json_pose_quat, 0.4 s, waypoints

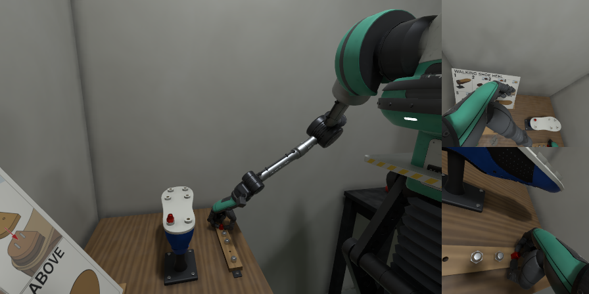R 344 -411 10, 0 0 -100, 86 -50 0, 6, tips 17 30 107, 18 60 108, 7 44 74, -10 40 66, -21 39 59. L 498 30 646, -4 -73 -68, -93 -22 29, 96, tips 15 12 123, 21 -106 124, 4 -106 125, -13 -107 122, -28 -104 102. Base. Camera 514 262 494, -23 -94 -24, -97 23 2
{"right": {"position": [0.344, -0.411, 0.010], "rotation": [0.002, -0.867, -0.499, 0.000], "gripper": 0.006, "thumb": [0.017, 0.030, 0.107], "index": [0.018, 0.060, 0.108], "middle": [0.007, 0.044, 0.074], "ring": [-0.010, 0.040, 0.066], "little": [-0.021, 0.039, 0.059]}, "left": {"position": [0.498, 0.030, 0.646], "rotation": [0.340, 0.754, -0.521, 0.211], "gripper": 0.096, "thumb": [0.015, 0.012, 0.123], "index": [0.021, -0.106, 0.124], "middle": [0.004, -0.106, 0.125], "ring": [-0.013, -0.107, 0.122], "little": [-0.028, -0.104, 0.102]}, "base": [0.000, 0.000, 0.000]}

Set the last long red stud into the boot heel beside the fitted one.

{"right": {"position": [0.344, -0.411, 0.009], "rotation": [0.002, -0.867, -0.499, 0.001], "gripper": 0.002, "thumb": [0.018, 0.033, 0.105], "index": [0.019, 0.057, 0.106], "middle": [0.007, 0.044, 0.071], "ring": [-0.010, 0.040, 0.063], "little": [-0.020, 0.040, 0.057]}}
